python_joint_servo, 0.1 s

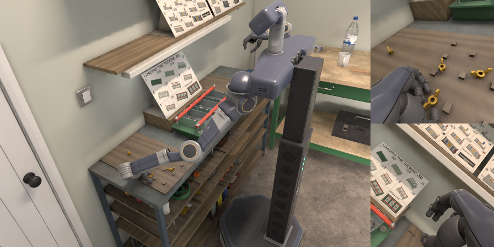R joints 96 54 -21 112 95 -100 -19, 330 -428 399, 47 12 -88, 85 23 48, 30, tips 15 24 125, 24 69 125, 6 69 125, -10 40 66, -21 40 59. L joints 59 58 -56 22 89 -89 -79, 449 458 6, -27 -31 -91, -76 65 0, 17, tips 17 -24 106, 17 -70 108, 6 -43 74, -10 -40 67, -21 -39 60. Torso joints 666. Base. Camera -337 1158 1038, 50 -65 -57, -82 -56 -7
right.servo_j([1.674, 0.938, -0.359, 1.950, 1.662, -1.737, -0.328])
right.gripper.move(0.030)
right.move_thumb(0.015, 0.024, 0.125)
right.move_index(0.024, 0.069, 0.125)
right.move_middle(0.006, 0.069, 0.125)
right.move_ring(-0.010, 0.040, 0.066)
right.move_little(-0.021, 0.040, 0.059)
left.servo_j([1.034, 1.017, -0.985, 0.390, 1.546, -1.560, -1.385])
left.gripper.move(0.017)
left.move_thumb(0.017, -0.024, 0.106)
left.move_index(0.017, -0.070, 0.108)
left.move_middle(0.006, -0.043, 0.074)
left.move_ring(-0.010, -0.040, 0.067)
left.move_little(-0.021, -0.039, 0.060)
torso.move(0.666)
base.move(0.000, 0.000, 0.000)

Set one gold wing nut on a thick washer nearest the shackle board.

right.move_ring(-0.010, 0.040, 0.065)
right.move_little(-0.021, 0.040, 0.060)
left.servo_j([1.034, 1.017, -0.986, 0.392, 1.546, -1.560, -1.383])
left.gripper.move(0.013)
left.move_thumb(0.018, -0.028, 0.106)
left.move_index(0.018, -0.065, 0.108)
left.move_little(-0.021, -0.039, 0.059)
